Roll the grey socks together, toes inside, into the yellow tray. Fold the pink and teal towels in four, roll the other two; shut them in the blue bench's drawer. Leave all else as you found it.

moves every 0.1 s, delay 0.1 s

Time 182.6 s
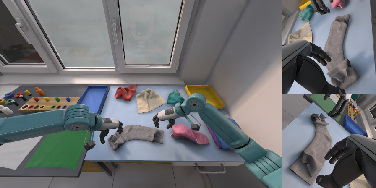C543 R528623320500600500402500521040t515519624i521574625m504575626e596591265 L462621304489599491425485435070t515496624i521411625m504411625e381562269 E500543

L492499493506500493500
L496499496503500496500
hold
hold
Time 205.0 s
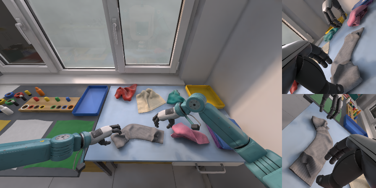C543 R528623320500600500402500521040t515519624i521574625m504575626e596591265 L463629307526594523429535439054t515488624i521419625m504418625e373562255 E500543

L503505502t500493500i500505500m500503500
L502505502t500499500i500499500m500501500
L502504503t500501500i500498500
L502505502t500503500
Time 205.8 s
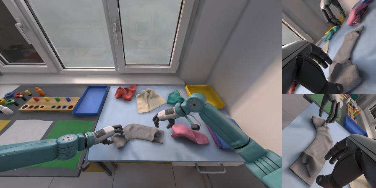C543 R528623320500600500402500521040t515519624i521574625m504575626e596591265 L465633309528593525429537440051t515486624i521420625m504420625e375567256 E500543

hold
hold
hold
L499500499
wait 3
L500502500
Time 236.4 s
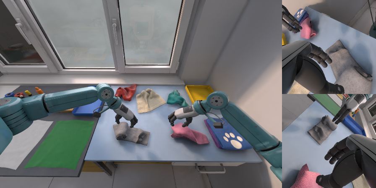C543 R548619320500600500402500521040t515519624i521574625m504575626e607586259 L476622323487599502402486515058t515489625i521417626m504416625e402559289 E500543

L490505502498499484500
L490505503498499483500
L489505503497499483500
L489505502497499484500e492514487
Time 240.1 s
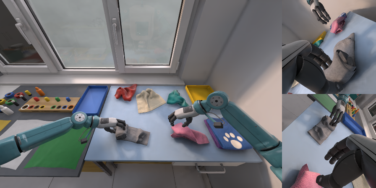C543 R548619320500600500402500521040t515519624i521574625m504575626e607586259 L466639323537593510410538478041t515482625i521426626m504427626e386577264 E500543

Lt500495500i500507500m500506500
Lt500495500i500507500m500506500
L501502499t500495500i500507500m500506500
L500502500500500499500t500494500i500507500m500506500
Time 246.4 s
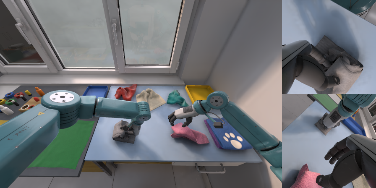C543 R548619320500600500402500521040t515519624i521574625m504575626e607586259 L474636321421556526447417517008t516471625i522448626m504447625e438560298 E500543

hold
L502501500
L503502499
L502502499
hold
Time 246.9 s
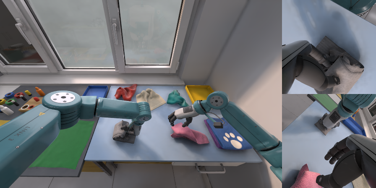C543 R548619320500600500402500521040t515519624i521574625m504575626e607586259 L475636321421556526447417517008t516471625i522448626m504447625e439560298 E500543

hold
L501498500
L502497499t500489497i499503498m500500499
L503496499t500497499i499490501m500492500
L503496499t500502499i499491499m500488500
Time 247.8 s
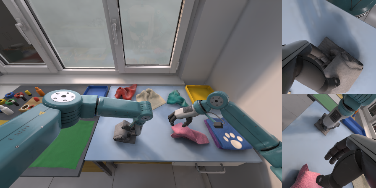C543 R548619320500600500402500521040t515519624i521574625m504575626e607586259 L477634320421556526447417517026t515473624i521433625m504433625e439559298 E500543

L504496499t500499500m500501500
L503497499t500497500i500498501
L502498499t501493499i500500499m500501500
Lt501500500i500502500
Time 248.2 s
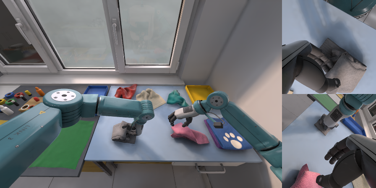C543 R548619320500600500402500521040t515519624i521574625m504575626e607586259 L478632320421556526447417517027t515474624i521431625m504432625e440558299 E500543

Lt500502500
hold
hold
hold
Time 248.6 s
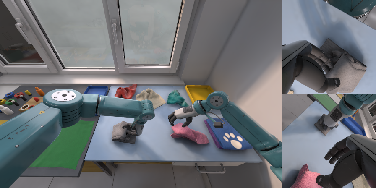C543 R548619320500600500402500521040t515519624i521574625m504575626e607586259 L478632320421556526447417517025t515473624i521433625m504433625e440558299 E500543

L502493499499500497500t500506500i500494500m500494500
L504486499497500493500t500512500i500488500m500489500
L503482499496500489500t500516500i500484500m500484500
L500483500496500486500t500514500i500487500m500486500e473489502
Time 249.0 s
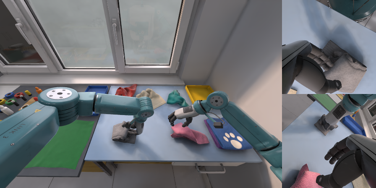C543 R548619320500600500402500521040t515519624i521574625m504575626e607586259 L479629320425562524441421519042t515481624i521424625m504425625e438557299 E500543

L497486501495500484500i500492500
L495489502494500484500
L493491503494500484500m500499500
L493492502495500484500
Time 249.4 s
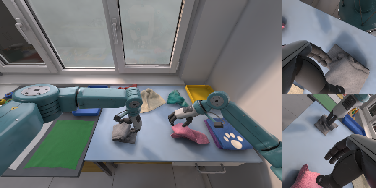C543 R548619320500600500402500521040t515519624i521574625m504575626e608585259 L479623320442579519425438524063t515492624i521414625m504414625e426554299 E500543

L493492502495500484500
L493492502495500484500
L492494503495499484500
L492497504495499484500
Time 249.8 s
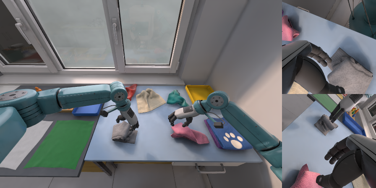C543 R548619320500600500402500521040t515519624i521574625m504575626e608585259 L477620320462592513413460528064t515493624i521414625m504414625e413555295 E500543

L491500504495498484500
L490502504496497484500
L489504505496497484500
L490504505496497484500
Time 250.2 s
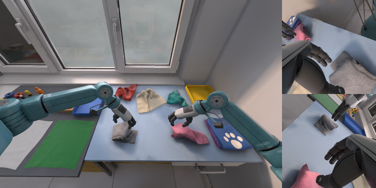C543 R548619320500600500402500521040t515519624i521574625m504575626e608585259 L473621322484599506405483527064t515493624i521414625m504414625e403559289 E500543

L490504505496497484500
L490504504496497484500e487510486
L489505504496497484500
L489505505496497484500
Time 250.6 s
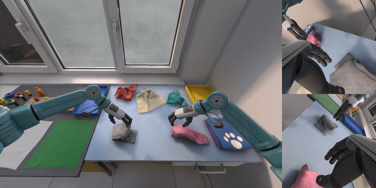C543 R548619320500600500402500521040t515519624i521574625m504575626e608586259 L470622324508600500403508523064t515493624i521414625m504414625e396564283 E500543

L490505505496497484500
L490505505497497484500
L492504503497497487500
L494503502498498491500
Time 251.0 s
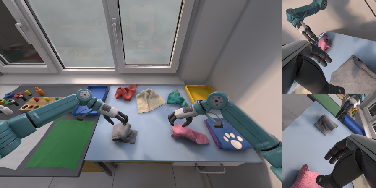C543 R548619320500600500402500521040t515519624i521574625m504575626e607586259 L467624325531595495407531518064t515493624i521414625m504414625e394571277 E500543

L498501501499499495500
hold
L500501500
hold
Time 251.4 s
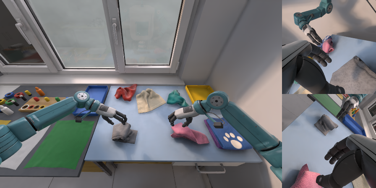C543 R548619320500600500402500521040t515519624i521574625m504575626e607586259 L466624326537593495409538516064t515493624i521414625m504414625e394573276 E500543

hold
hold
L499502497500499500500t500501500i500499500m500499500
L498505494500497500500
L495509490500495500500
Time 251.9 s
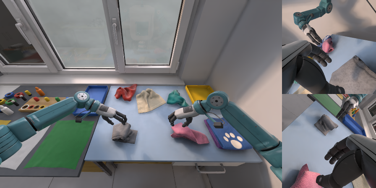C543 R548619320500600500402500521040t515519624i521574625m504575626e607586259 L466625325537593495409537515064t515493624i521414625m504413625e393573275 E500543

L494512488500493500500
L495515489500494500500
L497516493500496500500
L499518496e501505497
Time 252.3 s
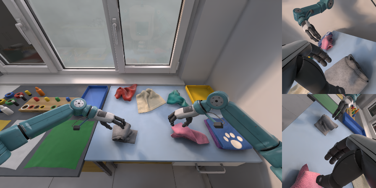C543 R548619320500600500402500521040t515519624i521574625m504575626e608586259 L464630321537593498408537508065t515493624i521413625m504413625e389575270 E500543

L499518499
L500515500
L500511500
L500506500
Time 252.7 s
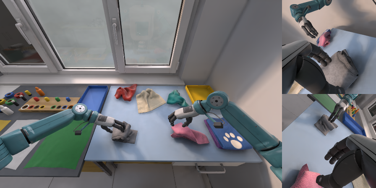C543 R548619320500600500402500521040t515519624i521574625m504575626e607586259 L463637320537593498407537506066t515493624i521413625m504413625e390578269 E500543

hold
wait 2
L500501500t500497500i500502500m500503500
Lt500495500i500505500m500505500
L501501500t500495500m500505500
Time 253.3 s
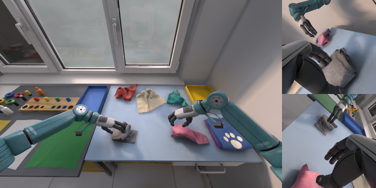C543 R548619320500600500402500521040t515519624i521574625m504575626e607586259 L463639320537593499407537506063t515492624i521414625m504414625e391578269 E500543

L501501500500500499500t500495500i500505500m500505500
L501502500t500496500i500505500m500505500
Lt500496500i500505500m500505500
Lt500496500i500505500m500505500
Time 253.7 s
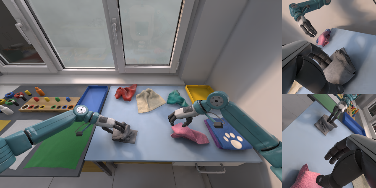C543 R548619320500600500402500521040t515519624i521574625m504575626e607586259 L464639320538592499408538506053t515487624i521419625m504420625e391579269 E500543

L501502500t500496500i500505500m500505500
L501502500499500499500t500496500i500505500m500505500
Lt500496500i500505500m500505500
L501502500t500496500i500506500m500505500
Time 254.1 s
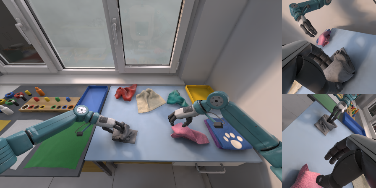C543 R548619320500600500402500521040t515519624i521574625m504575626e607586259 L464639320539592498408539506041t515482624i521425626m504426625e392579269 E500543

Lt500496500i500506500m500505500
L500502500t500496500i500506500m500505500
L500502500t500496500i500506500m500505500
L501502500500500499500t500496500i500507500m500505500
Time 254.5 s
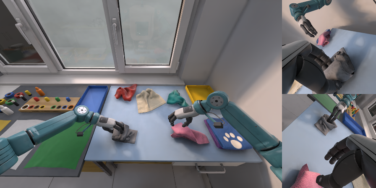C543 R548619320500600500402500521040t515519624i521574625m504575626e607586259 L464640320539592498408539506031t515478624i521431626m504432626e392580269 E500543

L501503500t500496500i500507500m500506500
Lt500496500i500508499m500506499
Lt500496500i500509499m500506499
L500503500t500495500i500509499m500506499
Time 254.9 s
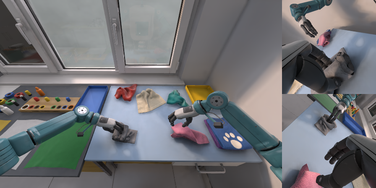C543 R548619320500600500402500521040t515519624i521574625m504575626e607586259 L465640320540592498409540506022t516474624i521437626m504437626e392580269 E500543

L500503500500500499500t500495500m500505500
L500503499t499494500i500505499m500505500
Lt500494500i500502499m500506500
Li500502499m500507499
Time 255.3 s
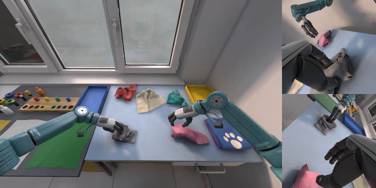C543 R548619320500600500402500521040t515519624i521574625m504575626e607586259 L465640320541591498409541506016t515472625i521441626m504441626e393581269 E500543

L500503500500500501500t500494498i500506498m500503498
Lt501490498i499509498m500504498
Lt501487496i499512497m500505497
Lt501487497m500506498
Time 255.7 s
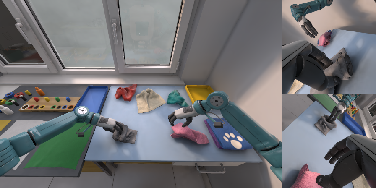C543 R548619320500600500402500521040t515519624i521574625m504575626e607586259 L465640320541591498409541506012t515469625i521442626m504442626e393581269 E500543

L499503500
hold
Lt501487496i499510496
Li499511496
hold
Lm500506498
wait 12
L498503500
L495501500500500502500
L492499501500501503500
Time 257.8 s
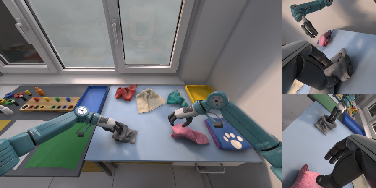C543 R548619320500600500402500521040t515519624i521574625m504575626e607586259 L465640320541591498409541506009t514468625i521444626m503443626e393581269 E500543

L487496502501501504500
L483495502501502505500
L481495502500502505500
L481497503500501505500
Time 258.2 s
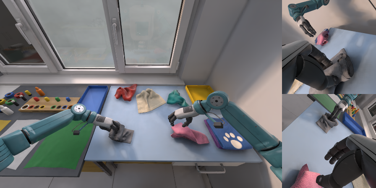C543 R548619320500600500402500521040t515519624i521574625m504575626e607586259 L459638321535593498407535509009t514468625i521444626m503444626e390578268 E500543

L485498503500501504500
L489499502500501503500
L494500501
hold
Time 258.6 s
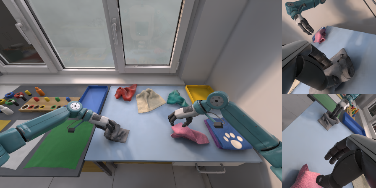C543 R548619320500600500402500521040t515519624i521574625m504575626e607586259 L453638322531595497405531510009t514468625i521445626m503445626e388576269 E500543

hold
L500500500
Le499496502
hold
hold
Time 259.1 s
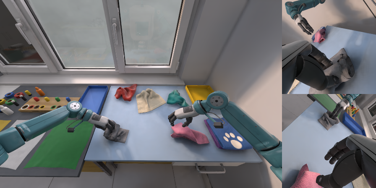C543 R548619320500600500402500521040t515519624i521574625m504575626e607586259 L453638322531595497405531510009t514468625i521445626m503445626e388575269 E500543

hold
L500500500
hold
L501498500501500503500
L502496500501500506500
L504493500501500510500
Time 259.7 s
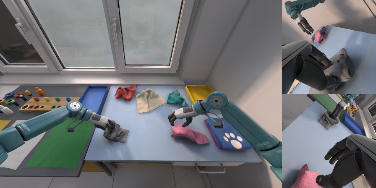C543 R548619320500600500402500521040t515519624i521574625m504575626e607586259 L453638322530595497405530510009t514468625i521445626m503445626e388574269 E500543

L505490500501501513500
L505489499502501515500
L505490499502501515500
L506492499501501514500
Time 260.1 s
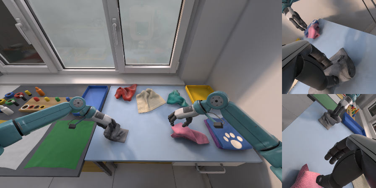C543 R548619320500600500402500521040t515519624i521574625m504575626e607586259 L454634322512599500401512511008t514468625i521445626m504445626e387569272 E500543

L508493499501501514500
L510495499502501515500
L511496498502501515500m501504498
L511496498502501514500
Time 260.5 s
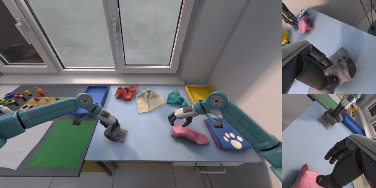C543 R548619320500600500402500521040t515519624i521574625m504575626e607586259 L456631321491600502401490513008t514469625i521445626m504445626e390564277 E500543

L511496499502501514500
L511497499502501515500e519490519
L512497499502501515500
L511497499502501514500
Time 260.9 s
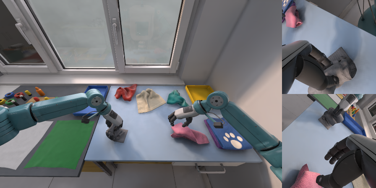C543 R548619320500600500402500521040t515519624i521574625m504575626e608586259 L460630321473596505405472513008t514469625i521445626m504445625e396561284 E500543

L511498498502501514500
L512502498502501515500
L514506498503501515500
L514508498503501514500
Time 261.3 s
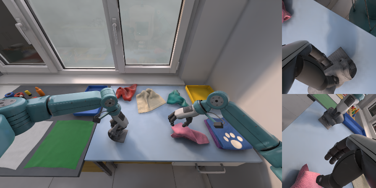C543 R548619320500600500402500521040t515519624i521574625m504575626e608585259 L464629320450586508415450513008t514469625i521446626m504445625e406559291 E500543

L514508498502501514500
L514508497502501514500
L514508497502501515500
L514509497503501515500
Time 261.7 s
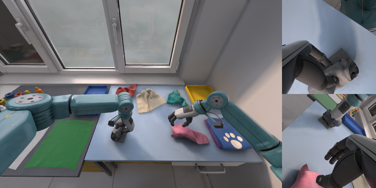C543 R548619320500600500402500521040t515519624i521574625m504575626e608585259 L469632319434574512427433512008t514469625i521446626m504445625e420560296 E500543

L513509498503501514500
L511507498502501511500
L508505498501501508500
L504503499501501504500
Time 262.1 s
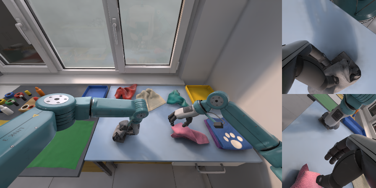C543 R548619320500600500402500521040t515519624i521574625m504575626e607585259 L474635319420559515442419511008t514469625i521446626m504445625e435562297 E500543

hold
hold
hold
hold
hold
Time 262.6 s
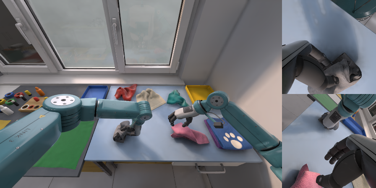C543 R548619320500600500402500521040t515519624i521574625m504575626e607585259 L475635319419556516445417510008t514469625i521446626m504445625e438562297 E500543

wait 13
L503501499
L505502499500500501500
L506502499
L506502499500500501500
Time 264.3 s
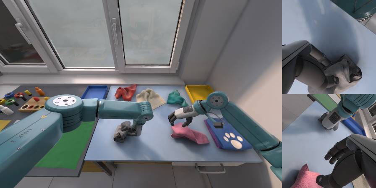C543 R548619320500600500402500521040t515519624i521574625m504575626e607585259 L476636318418555516446417510008t514469625i521446626m504445625e440563297 E500543

L507502499
L506502499500500501500
L504501499
hold
